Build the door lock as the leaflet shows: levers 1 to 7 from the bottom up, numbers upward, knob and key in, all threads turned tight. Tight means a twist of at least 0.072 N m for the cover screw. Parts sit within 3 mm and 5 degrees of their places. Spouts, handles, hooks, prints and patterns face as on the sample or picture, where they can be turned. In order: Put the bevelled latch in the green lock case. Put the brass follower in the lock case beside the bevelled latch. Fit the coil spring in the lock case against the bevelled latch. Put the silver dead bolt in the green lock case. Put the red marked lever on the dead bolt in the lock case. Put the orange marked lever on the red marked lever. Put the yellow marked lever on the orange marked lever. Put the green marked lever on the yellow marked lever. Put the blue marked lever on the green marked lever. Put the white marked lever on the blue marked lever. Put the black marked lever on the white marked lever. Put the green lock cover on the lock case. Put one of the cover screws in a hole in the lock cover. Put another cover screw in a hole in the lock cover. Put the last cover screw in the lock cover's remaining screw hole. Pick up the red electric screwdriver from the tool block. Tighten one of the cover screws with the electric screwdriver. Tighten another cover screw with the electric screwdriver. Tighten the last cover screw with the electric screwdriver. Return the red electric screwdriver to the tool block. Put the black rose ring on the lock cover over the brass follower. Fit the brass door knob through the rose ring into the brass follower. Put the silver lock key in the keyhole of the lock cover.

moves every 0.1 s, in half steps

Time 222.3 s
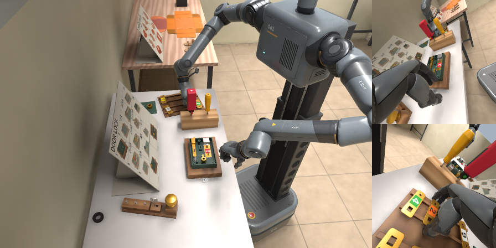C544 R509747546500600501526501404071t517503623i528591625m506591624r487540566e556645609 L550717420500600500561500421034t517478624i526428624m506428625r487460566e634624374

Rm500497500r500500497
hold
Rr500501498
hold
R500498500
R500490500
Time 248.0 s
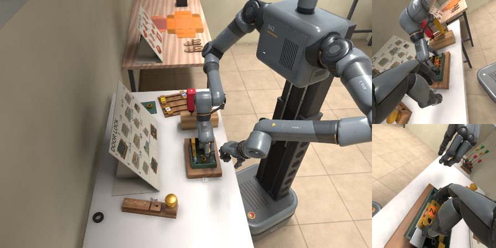C544 R528735457501599510507510401070t517501623i527588625m506588624r487541561e538675562 L550717420500600500561500421034t517478624i526428624m506428625r487460566e634624374

R500502500
R500502500
R500504500
hold
R500502500
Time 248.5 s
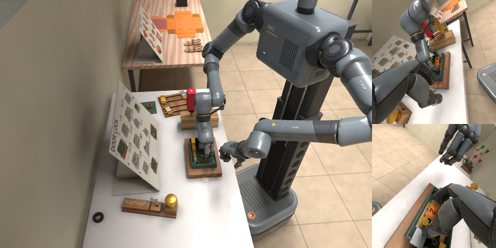C544 R528736457501599510507510401070t517501623i527588625m506588624r487541561e538675562 L550717420500600500561500421034t517478624i526428624m506428625r487460566e634624374

hold
hold
hold
R500504500
R501506502501500502500
R501508502
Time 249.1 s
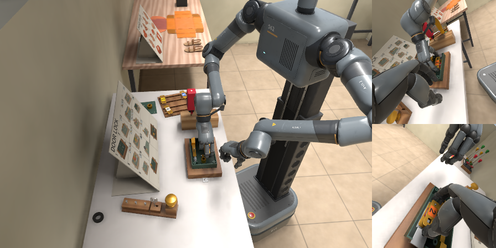C544 R528737457500599510507510401070t517501623i527588625m506588624r487541561e538675562 L550717420500600500561500421034t517478624i526428624m506428625r487460566e634624374

R500508500
hold
hold
R499504502t500504501i500499500m500500501
Rt500501500m500500501
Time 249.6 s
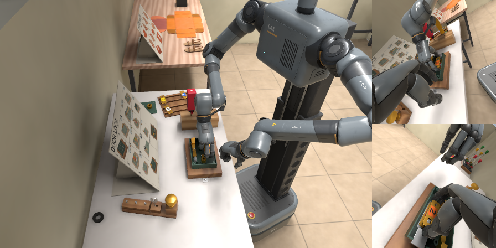C544 R528737457500600510508510401070t517501623i527588625m506587624r487541561e539675562 L550717420500600500561500421034t517478624i526428624m506428625r487460566e634624374

R497504503t500499500i500501500m500501500
Rt500498500i500501500
Rt500498500i500502500m500503499
Rt500497500i500503500m500504500
Rt500494500i501507500m500509500r500500501
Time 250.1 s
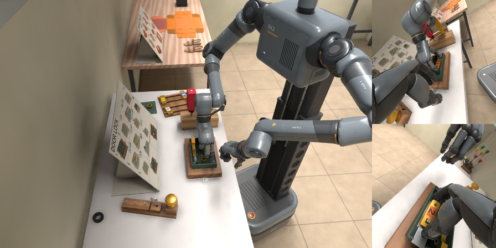C544 R528737457500599510508510401075t516497623i528591625m506588624r487541561e538675562 L550717420500600500561500421034t517478624i526428624m506428625r487460566e634624374

Rm500511501r500499503
Rt501496500m500512501r500499504
Rt501501500m500510500
Rt500503500m500505500r500500502
Rm500501500
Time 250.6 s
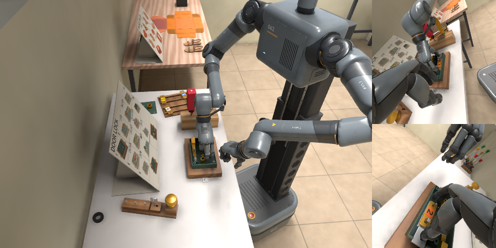C544 R528738457500599511508511401088t517494623i528596625m506600624r487540566e538675562 L550717420500600500561500421034t517478624i526428624m506428625r487460566e634624374

R499492502t500505500m500498500r500500501
R497468503t500506501i500498500m500497500
R486444508t500502500i500500501m500496500
R460434526500498500500i500501500
R438436545498498499500i500501500
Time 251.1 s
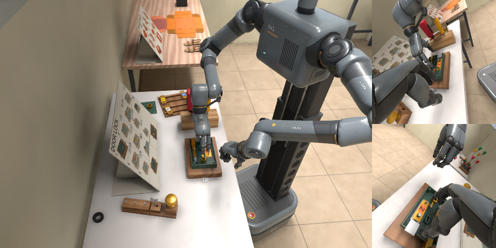C544 R522726461500599510508510401081t517498623i528596625m506596624r487540566e535671566 L550717420500600500561500421034t517478624i526428624m506428625r487460566e634624374

R425442555498496499500t500499500
R416446560
R415450565498496501500
R420458569498496501500
R424466576498496499500
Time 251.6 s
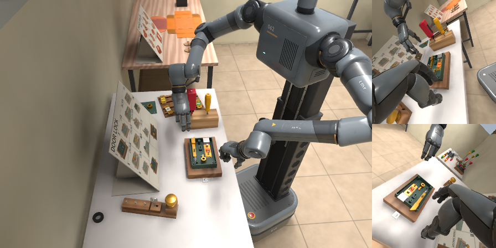C544 R500712479500600508512508401082t517497623i528596625m506596625r487540566e529657579 L550717420500600500561500421034t517478624i526428624m506428625r487460566e634624374

R425474587498496499500
R431484591498496501500
R434494596498496501500
R440504601498496501500
R447510603498496501500
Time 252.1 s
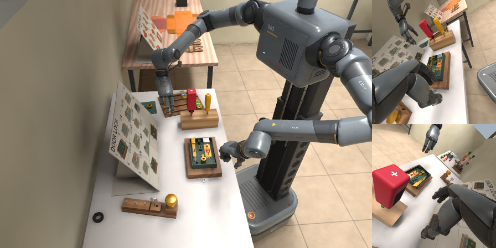C544 R482710505499600505516505401082t517497623i528596625m506596625r487540566e532647591 L550717420500600500561500421034t517478624i526428624m506428625r487460566e634624374

R455518603500496500500
R460528605500496500500
R468536605498496501500
R476544603498496501500
R484552603500496500500
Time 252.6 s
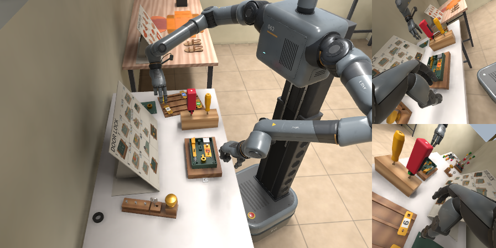C544 R473719534499600503520503402082t517497623i528596625m506596625r487540566e537644597 L550717420500600500561500421034t517478624i526428624m506428625r487460566e634624374

R489556599500496500500
R493558598498496501500
R495560589
R496558572500498500500
R496552551e494516485
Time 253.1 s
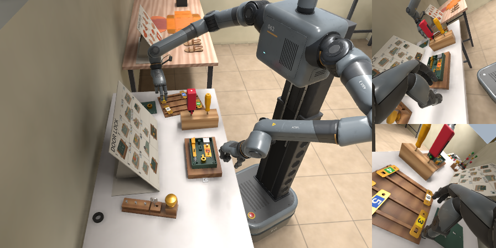C544 R471734557500600501522501403082t517497623i528596625m506596625r487540566e540649597 L550717420500600500561500421034t517478624i526428624m506428625r487460566e634624374

R499544525
R500530506
R501516498
hold
hold
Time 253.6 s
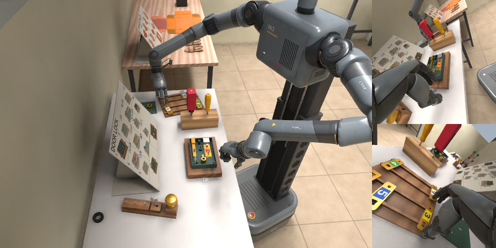C544 R471741560500600501523501403082t517497623i528596625m506596625r487540566e539652594 L550717420500600500561500421034t517478624i526428624m506428625r487460566e634624374

R499504504
R498510507
R499516504
R501522502
R500524500
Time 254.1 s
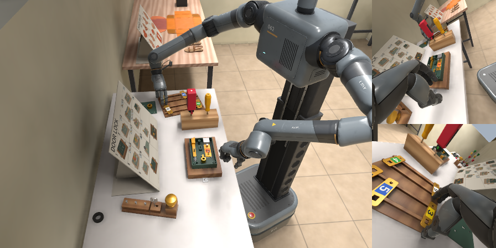C544 R471744561500600501523501403082t517497623i528596625m506596625r487540566e538654593 L550717420500600500561500421034t517478624i526428624m506428625r487460566e634624374

R500520500
R500512500
hold
hold
R500500500t500504500i500498500m500497500
Rt500506500i500495500m500495500
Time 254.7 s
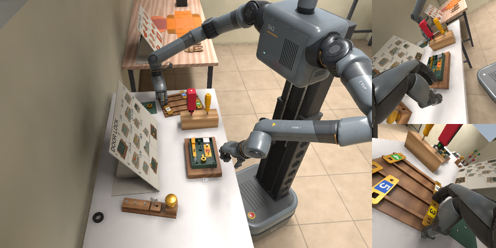C544 R471747561499600501523501403079t517499623i528595625m506595624r487540566e538656591 L550717420500600500561500421034t517478624i526428624m506428625r487460566e634624374

Rt500506500m500495500
Rt500506500i500496500m500495500
Rt500506500i500495500m500495500
Rt500502500i500499500m500499500
Rt500505500i500499500m500498500r500500499
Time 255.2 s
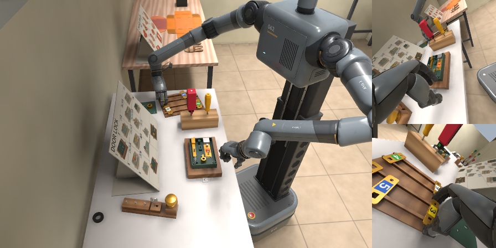C544 R471747561499600501523501403071t517503623i528591625m506591624r487540566e538656591 L550717420500600500561500421034t517478624i526428624m506428625r487460566e634624374

Rr500500497
Ri500498500
Rm500497500r500500497
hold
hold
R500492500
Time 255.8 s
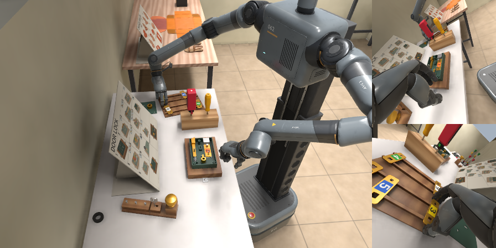C544 R471747561499600501523501403070t517504623i528591625m506591624r487540562e538656591 L550717420500600500561500421034t517478624i526428624m506428625r487460566e634624374

R500482500r500501499
R501466498
R502452491
R503446462500502500500
R504446428
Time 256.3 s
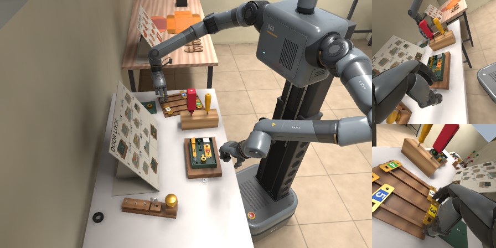C544 R471737557499600502522502402070t517504623i528591625m506591624r487541561e540651596 L550717420500600500561500421034t517478624i526428624m506428625r487460566e634624374

R507452404502502499500e491480505
R507458388502504499500
R511462382502506499500
R520466382502504499500
R530470381502504501500
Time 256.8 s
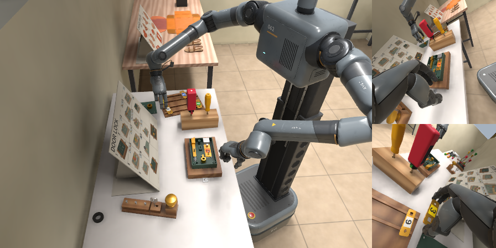C544 R473727530499600504519504402070t517504623i528591625m506591624r487541561e536649594 L550717420500600500561500421034t517478624i526428624m506428625r487460566e634624374

R538476387502504501500
R545482389502504499500
R551484389502506499500
R558488393502506499500
R565492395502504499500
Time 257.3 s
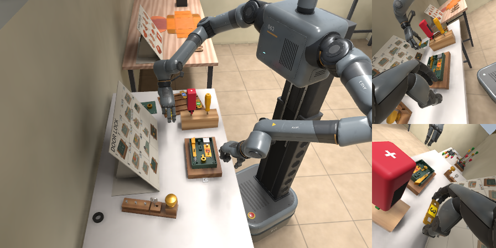C544 R487721496499600507514507401070t517504623i528591625m506591624r487541561e532654586 L550717420500600500561500421034t517478624i526428624m506428625r487460566e634624374

R571498400502504501500
R576502405502504501500
R585508413502504499500
R591512419502504499500
R596516424502504499500
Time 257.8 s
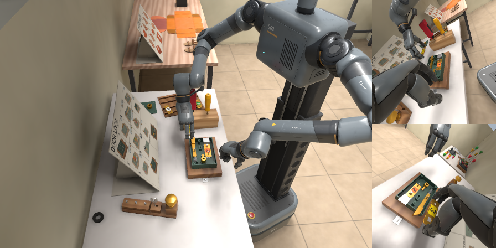C544 R509723470500599510510510401070t517504623i528591625m506591624r487541561e532665573 L550717420500600500561500421034t517478624i526428624m506428625r487460566e634624374

R592520431502504499500
R585526442502504499500
R566532456
R536534475500502500500
R512534492
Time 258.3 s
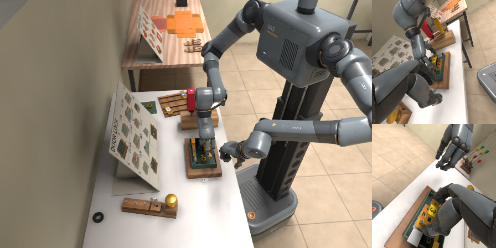C544 R528730456500599512507512401070t517504623i528591625m506591624r487541561e537674562 L550717420500600500561500421034t517478624i526428624m506428625r487460566e634624374

R502522499
hold
hold
hold
R499502504499500502500
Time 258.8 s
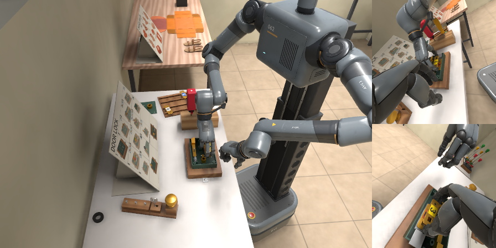C544 R528733456500599512506512401070t517504623i528591625m506591624r487541561e538675561 L550717420500600500561500421034t517478624i526428624m506428625r487460566e634624374

R498506507497498505500
R496506507
R497504505499500502500
R499502502
hold
hold
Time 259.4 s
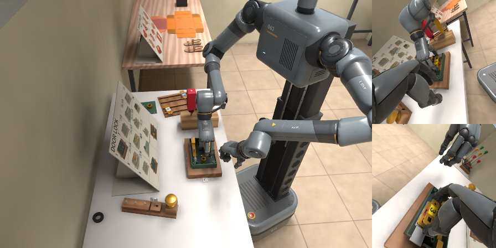C544 R528734457497599511507511401070t517504623i528591625m506591624r487541561e539675563 L550717420500600500561500421034t517478624i526428624m506428625r487460566e634624374

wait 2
R501502502
hold
R502502499
R500502500
R500504500
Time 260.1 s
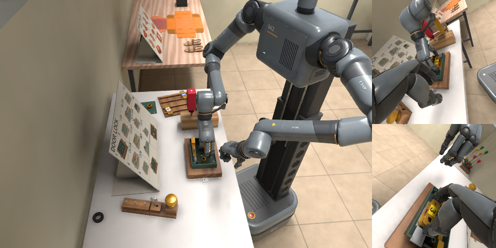C544 R528735457497599511507511401070t517504623i528591625m506591624r487541561e539675563 L550717420500600500561500421034t517478624i526428624m506428625r487460566e634624374

R500504500
R500504500
hold
hold
hold
R500504500502500499500
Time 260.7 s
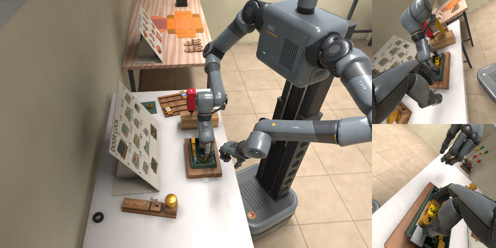C544 R528736458497599511507511401070t517504623i528591625m506591624r487541561e539676563 L550717420500600500561500421034t517478624i526428624m506428625r487460566e634624374

R502508499
R502510499
R501510502
R498506501
Rt501505501m500499500
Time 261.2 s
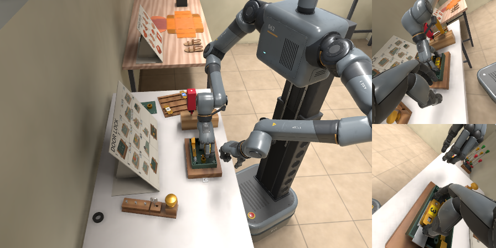C544 R528737458497599511507511401070t517504623i528591624m506590624r487541561e539676563 L550717420500600500561500421034t517478624i526428624m506428625r487460566e634624374

hold
hold
R499504502
R497504505t500502500i500499500
Rt500499500i500501500
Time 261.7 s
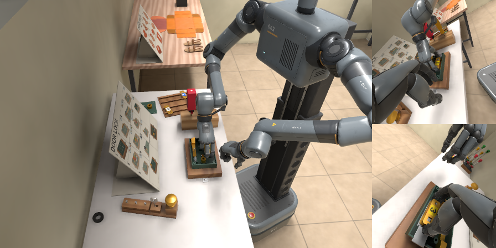C544 R528737458497599511507512401069t517504624i528591624m506590624r487541561e539676563 L550717420500600500561500421034t517478624i526428624m506428625r487460566e634624374

Rt500498500i500501500m500501500
Rt500497500i500502500m500502500
R499504502t500497500i500502500m500503500
Rt500494500i500504500m500506500
Rt500493500m500508500r500499503
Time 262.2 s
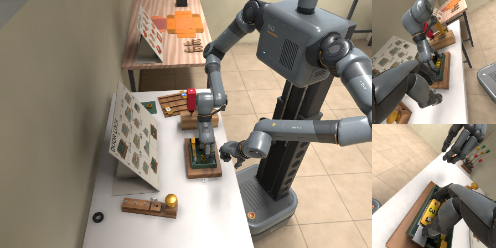C544 R528737458497599511507511401076t517500624i528595624m506591624r487541561e539676563 L550717420500600500561500421034t517478624i526428624m506428625r487460566e634624374

Rm500508500r500499504
Rm500507500
Rm500504500r500500502
Rr500500502
hold
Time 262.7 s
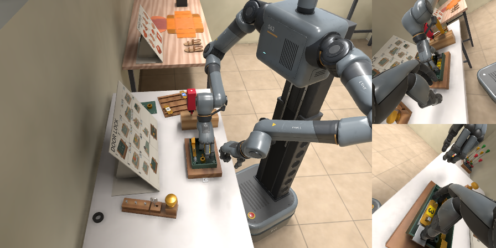C544 R528738458498599511507512401087t517495624i528597624m506600624r487540566e539676563 L550717420500600500561500421034t517478624i526428624m506428625r487460566e634624374

Rt500501499m500499500
R498486501t500501500i500499500m500499500
R495460504t500505501i500497501m500497500r500500499
R476446517t500502500i500499500m500497500r500500499
R448448536498498501500r500501500
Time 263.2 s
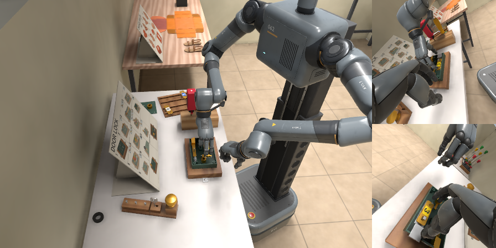C544 R525731460497599511507511401081t517498624i528595625m506597624r487540566e537673565 L550717420500600500561500421034t517478624i526428624m506428625r487460566e634624374

R426456553i500501500r500500501
R416464562499496498500
R417470572499496498500
R426478582500496500500
R438484593500496500500
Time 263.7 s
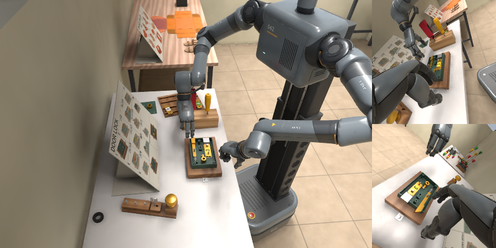C544 R504721478497599510510510401082t517498623i528596625m506596624r487540567e532660579 L550717420500600500561500421034t517478624i526428624m506428625r487460566e634624374

R446488601500496500500
R458494604
R461498607502496499500
R468502610
R471502608502496499500
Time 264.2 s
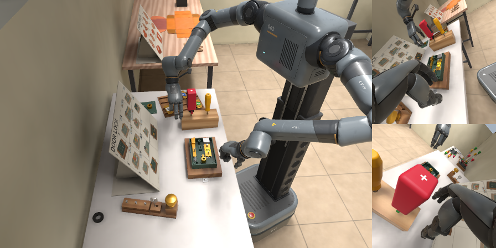C544 R493720507497599510514510402082t517497623i528596625m506596624r487540567e536646596 L550717420500600500561500421034t517478624i526428624m506428625r487460566e634624374

R478504611502496499500
R489508612502496499500
R505514611502496499500
R523520606499494498500
R547528590498494499500
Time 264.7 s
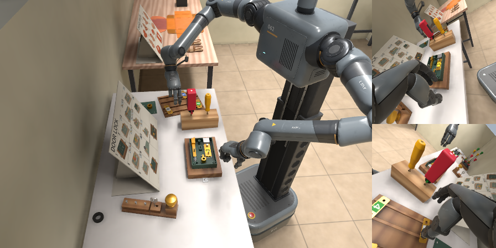C544 R492722537497599510519510402082t517497623i528596625m506596624r487540567e545632607 L550717420500600500561500421034t517478624i526428624m506428625r487460566e634624374

R574534566496496499500
R593538546493498498500e536454525
R600540529491498498500
R593542519493498498500
R572542512495498497500
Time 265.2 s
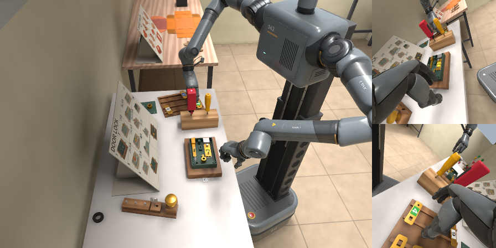C544 R516733549498600503521503402082t517497623i528596625m506596624r487540567e555623614 L550717420500600500561500421034t517478624i526428624m506428625r487460566e634624374

R546542507497498497500
R520538505
R504526501
hold
R499502498
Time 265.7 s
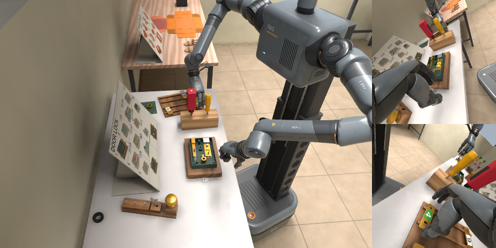C544 R522741550500600502522502403082t517497623i528596625m506596624r487540567e558629614 L550717420500600500561500421034t517478624i526428624m506428625r487460566e634624374

R500500500
hold
R498502501
R496506501498498501500
R496512501
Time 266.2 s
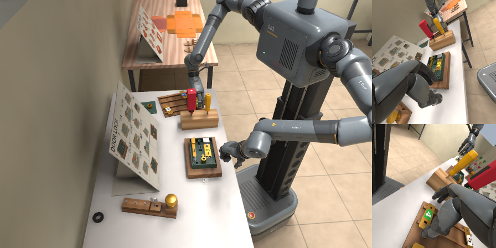C544 R522742550500600501523501403082t517497623i528596625m506596624r487540567e558630614 L550717420500600500561500421034t517478624i526428624m506428625r487460566e634624374

R498518501
R500522500
R500522500
R501518498
hold
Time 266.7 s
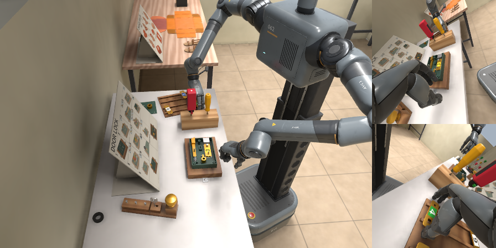C544 R522747550500600501523501403082t517497623i528596625m506596624r487540567e559636613 L550717420500600500561500421034t517478624i526428624m506428625r487460566e634624374

hold
hold
Rt500507500i500496500m500495500
hold
Rt500506500i500496500m500495500
Rt500506500i500496500m500495500
